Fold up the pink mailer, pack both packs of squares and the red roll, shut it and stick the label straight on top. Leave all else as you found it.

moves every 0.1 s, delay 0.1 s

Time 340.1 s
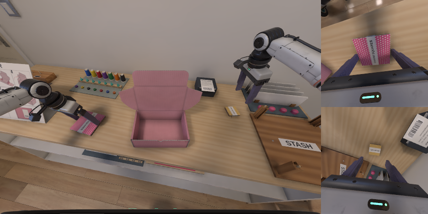C549 R602602358521598501495500600086e606543285 L400631340513598518405507529128e368552258 E500549

L502506499502500506500
L501507500
L500505500
hold
hold
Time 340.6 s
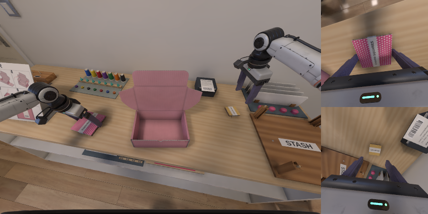C549 R602602358521598501495500600086e606543285 L401633339506598520404500529128e368552258 E500549

hold
hold
L500500500500500500485
hold
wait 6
L500482500
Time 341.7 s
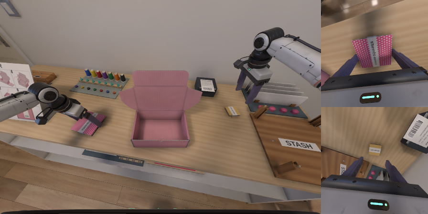C549 R602602358521598501495500600086e606543285 L401633339506598520404500529126e368552258 E500549

L501462499e495485497
R501500500 L502448494e493480494
L505446484
L510454469
R499500500 L515467455
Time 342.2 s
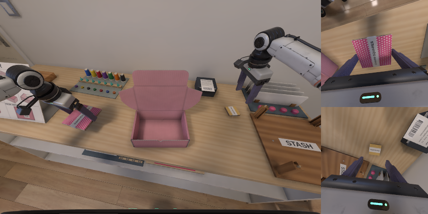C549 R603602358521598501495500600086e606543285 L402611335506598521404500529126e364543252 E500549

L519482447
L524493446
L534498456499498500500
R501500500 L545499472499496500500
L551500495499495499500
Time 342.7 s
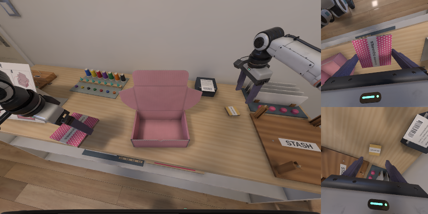C549 R602602358521598501495500600086e606543285 L414603311505598521404499528126e361539241 E500549

L552499513499495499500e522517557
L554498521499495499500e530515563
R499500500 L555498522500494499500e536513560
L557498518501494500500e541510556
L560497514501495500500e547509552
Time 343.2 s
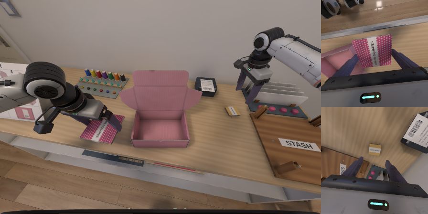C549 R602602358521598501495500600086e606543285 L445603317503598520401500516126e378548275 E500549

R501500500 L563497510500495499500e553508547
L565498505500495499500e556506541
L566498499501495499500e559503535
L566497495501495499500e560500529
L560497492500495499500e556489523
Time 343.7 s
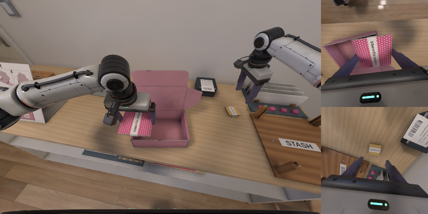C549 R603602358521598501495500600086e606543285 L480602319501598521400500506126e410550297 E500549

L549498491500496499500e546488515
L528499493e526494507
L509500497
R499500500 L499500500500500499500
L499499500
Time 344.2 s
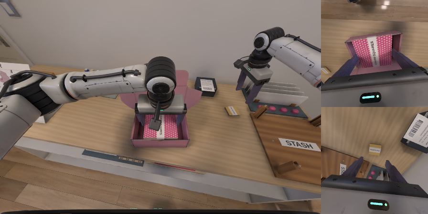C549 R603602358521598501495500600086e606543285 L497601316500598521400500501126e423547301 E500549

hold
L500501501
L500510509
L500520517
L500526519
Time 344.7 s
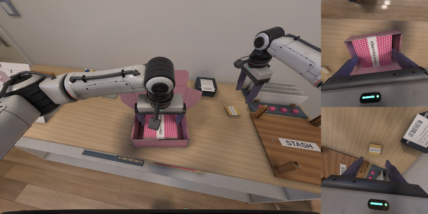C549 R602602358521598501495500600086e606543285 L497604319500598521400500501126e423549301 E500549

L500527517
L500531510
L500536504
L500538501
L500535501e501513496
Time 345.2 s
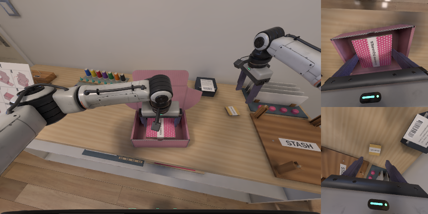C549 R602602358521598501495500600086e606543285 L497619325500598521400500501126e423556299 E500549

L500527503
L500518505500500500510
L500509503
hold
L500496500
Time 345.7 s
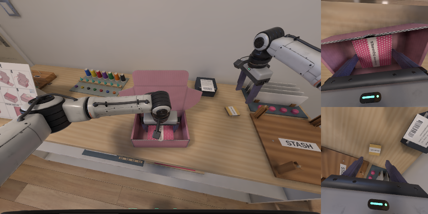C549 R602602358521598501495500600086e606543285 L497632327500598521400500501128e424561297 E500549

L500490500
L500481500
L500477500
L500484500
L500494500
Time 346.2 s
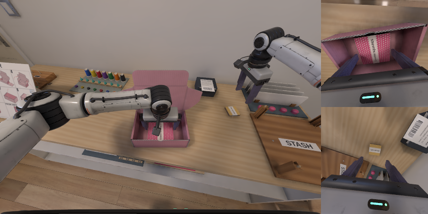C549 R602602358521598501495500600086e606543285 L497625327500598521400500501128e423558298 E500549

hold
hold
R501517500
R501535500
R501542500500501500500
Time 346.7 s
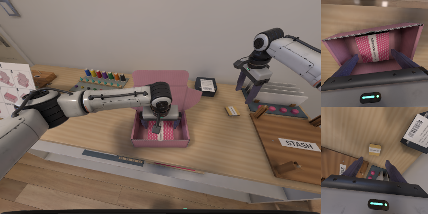C549 R603605359521598501495500600086e606544285 L497624327500598521400500501128e423557299 E500549

R500540501
R500538501
R500535500
R501530500e496509500
R500524500
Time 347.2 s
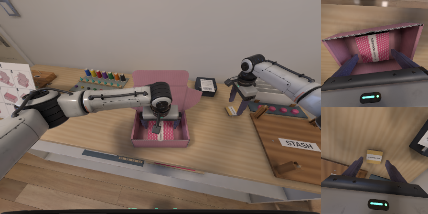C549 R603626359521598500496500600086e603554285 L497624327500598521400500501128e423557299 E500549

R500513500
R500505500
hold
R500499500500500500470
hold
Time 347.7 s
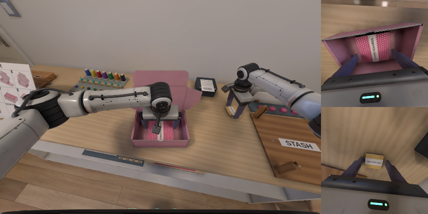C549 R603633359521598501496500600086e602556285 L497624327500598521400500501128e423557299 E500549

hold
hold
hold
hold
hold
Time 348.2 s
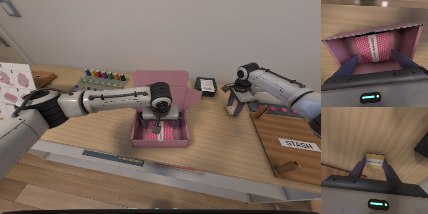C549 R603633359521598501496500600063e602556285 L497624326500598521400500501128e423557298 E500549

hold
R500480499 L492483501
R498461495500500500490 L481465503
R493455479 L464460504501500500500
R487462463 L449465503501500500500e451480489
R477476451499497500500e530492472 L440469501501500500500e444480482
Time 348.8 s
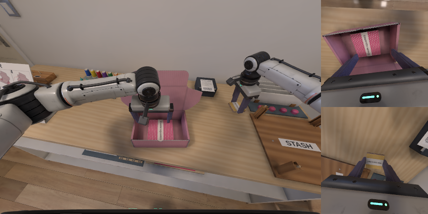C549 R601618353521598502496499600063e608551281 L486611328500598522400500501128e415552298 E500549

R465490447499493500500e524496474 L437471498501500500500
R450496456498486500500e510500488 L436473494
R437495469498479501500 L438473490500500500500
R429493479498473501500 L440473485501500501500
R428492484499470500500 L443473481
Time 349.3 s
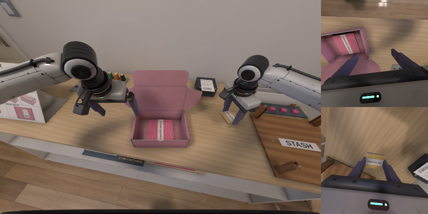C549 R572611330520598508465500594063e615550275 L449593324501597524400501501128e380541278 E500549

R430491484499469500500 L447473478501500501500
R432492481499469501500e474500524 L450474476
R435492476500469501500e473495523 L457477476
R438491471500469501500e472488523 L466480478500499501500
R443491467499469500500e470489522 L480488486
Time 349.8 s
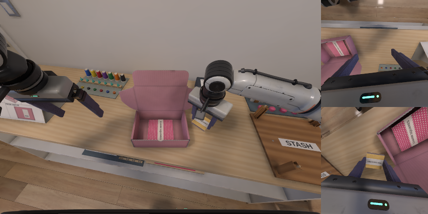C549 R539607320514598517422500563063e603551286 L426581313501597526400501501128e366536257 E500549

R446491465499469500500e469484521
R446492469499470501500e464483520
R445492475499471501500
R443493497499476501500 L499500500
R445495522500484501500
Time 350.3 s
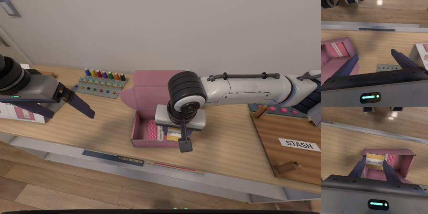C549 R506602306502598521400501508063e578543299 L422579310500597526400500500128e363535251 E500549

R455497536500492501500
R468499538 L501500501
R483499525501500501500
R495500511
R500500503
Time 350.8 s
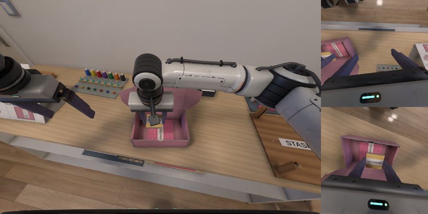C549 R491601319501598520400500500063e565542302 L422579310500597526400500500128e364535251 E500549

hold
hold
L499500499
hold
R501500500 L501500500
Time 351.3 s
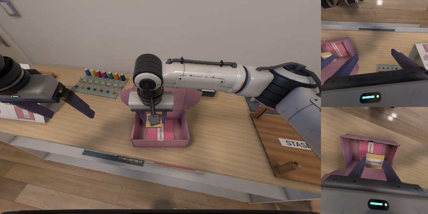C549 R491601320500598521400500501063e565542302 L422579310500597526400500500128e363535251 E500549

hold
R501500500
hold
hold
R500513500
R500528500e500510499
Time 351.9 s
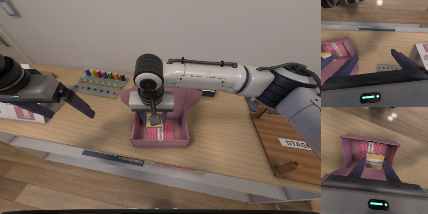C549 R491601320500598521400500501063e566542302 L422579310500597526400500500128e363535251 E500549

R500536500
R500537500
R500537500
R500536500
R500530500
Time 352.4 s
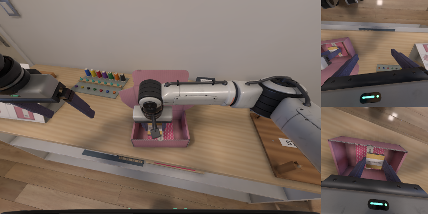C549 R491621320500598521400500501063e566552300 L422578310500597526400500500128e364535252 E500549

R500522500500500500518
R500511500
hold
hold
hold
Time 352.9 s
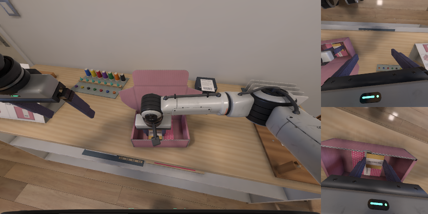C549 R491629320500598521400500501073e565556299 L422578310500597526400500500128e364535252 E500549

hold
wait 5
R499500500
hold
hold
hold
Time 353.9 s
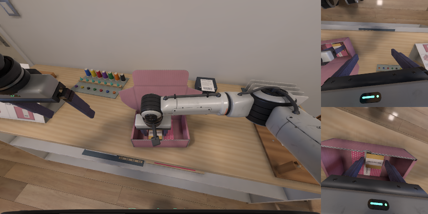C549 R491629320500598521400500501081e565556299 L422578310500597526400500500128e364535252 E500549

R502480501
R507459502500501501500e509477504
R520448506500504501500
R534447509500507501500
R544449510501509502500
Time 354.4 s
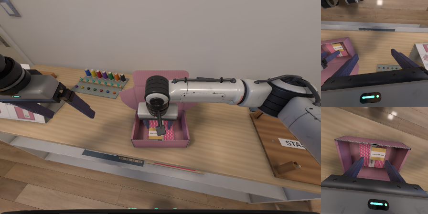C549 R497612321500598521400499505081e570548300 L422579310500597526400500500128e364535251 E500549

R550452509501509503500 L500500500
R552454506500510502500
R553455504500511502500e544477481
R551456501501511502500 L499500500
R551456498501510502500 L500500500
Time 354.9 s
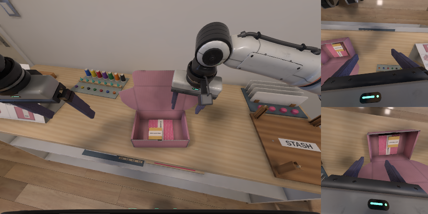C549 R524586325499597523403493523081e594536293 L422579310500597526400500500128e363535251 E500549

R551456495501510502500
R550456494501511502500e532476470
R548455496501511501500e529474469
R545456503501510501500e522476472
R537464524501509501500e509480485
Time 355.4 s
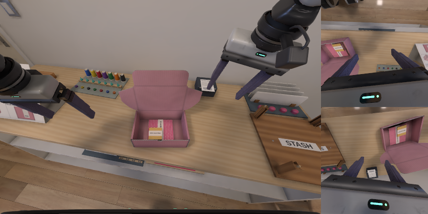C549 R551561323499596526410488541081e614525277 L422579310500597526400500500128e363535251 E500549

R529473545501507501500e495486502
R516486560e482493518
R507496566e474494525
R503501561501501499500
R502500550
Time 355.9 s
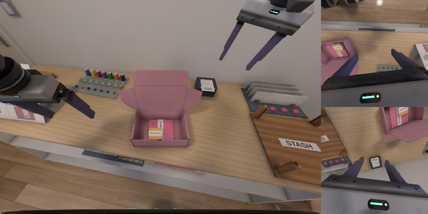C549 R562551352500596526414486549081e607517282 L422579310500597526400500500128e363535251 E500549

R500501529
R499502511
hold
hold
L499500500
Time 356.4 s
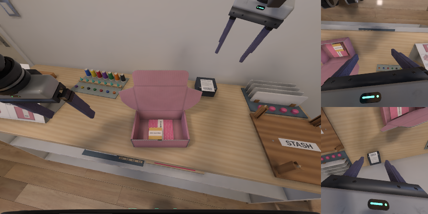C549 R562551360500596527414486549081e602517286 L422579310500597526400500500128e363535251 E500549

hold
R500500500 L500500500 B500500502
B500500507
B500500515
B500500522
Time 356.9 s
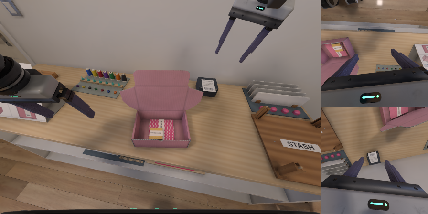C549 R563551360500596528414486549081e603517285 L422579310500597526400500500128e363535252 E500549

B500500529
R499500500 B500500536
B500500544
B500500550
R499500500500499500500 L499500499 B500500555
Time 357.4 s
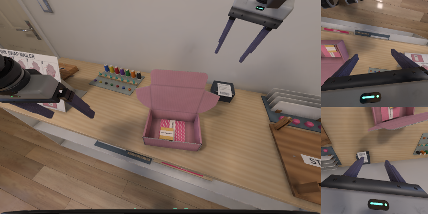C549 R562551360500596528414486549081e604517283 L422579310500597526400500500128e364535254 E500549

B500500561
B500500566
R499500501 B500500570
B500500574
B500500577
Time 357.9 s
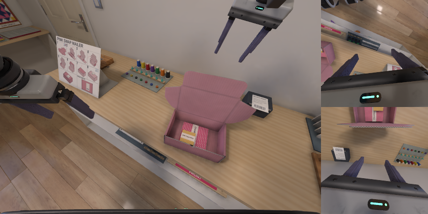C549 R562551360500596527413486548081e602517286 L422579310500597526400500500128e363535251 E500549

B500500580
B500500582
B500500583
B500500583
B500500582
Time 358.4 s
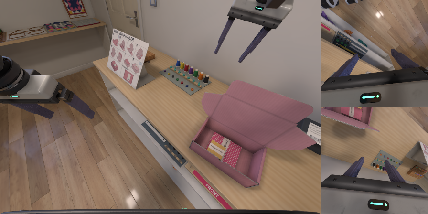C549 R562551360500596527413487548081e602517286 L422579310500597526400500500128e363535251 E500549

B500500581
B500500580
B500500578
B500500575
B500500571
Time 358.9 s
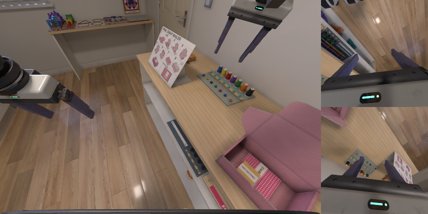C549 R562551360500596527413487548081e604517283 L422579310500597526400500500128e364535255 E500549

B500500566
B500500562
B500500557
B500500551
R501499499 B500500544
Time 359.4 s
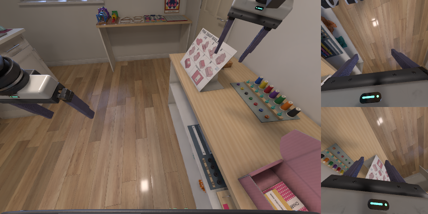C549 R562551360500596527413487548081e602517286 L422579310500597526400500500128e363535251 E500549

B500500537
R501500500 B500500530
L501500501 B500500523
B500500516
R502500499500501500500 B500500509
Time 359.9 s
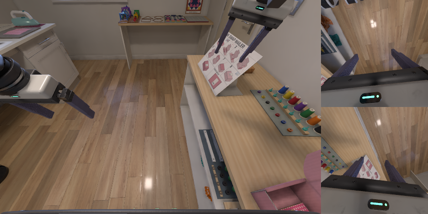C549 R562551360500596528413486548081e603517285 L422579310500597526400500500128e364535252 E500549

B501500503
B506500500
B512500499
R499501502 B519500500
B525500500
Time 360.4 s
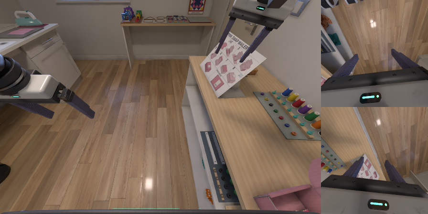C549 R563551360501596528414486549081e602517285 L422579310500597526400500500128e363535250 E500549

B532500500
B537500500
B543500501
B548500501
B552500500
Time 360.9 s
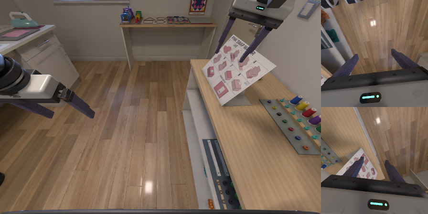C549 R562551360500596528414486549081e602517283 L422579310500597526400500500128e363535249 E500549

B556500500
B560500500
B564500500
B567500500
B569500501
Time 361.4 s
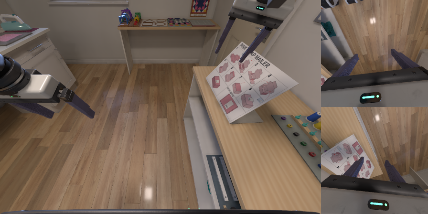C549 R562551360500596528414486549081e602517282 L422579310500597526400500500128e363535248 E500549

B570500501
B572500500
B573500500
B572500500
B571500500
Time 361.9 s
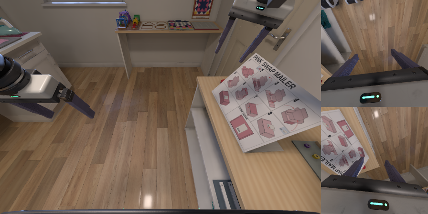C549 R562551360500596527414486549081e602517281 L422579310500597526400500500128e363535247 E500549

B571500500
B569500501
B567500501
B564500500
B561500500
